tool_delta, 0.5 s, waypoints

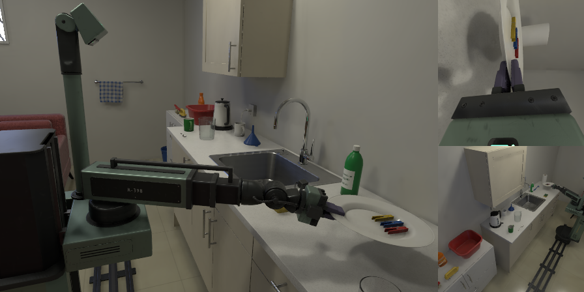R 349 406 739, 97 22 -13, 22 -98 -3, 6. Base. Camera 1441, 1 28 96, 100 -3 0

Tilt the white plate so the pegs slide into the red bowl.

R500558487500500500494
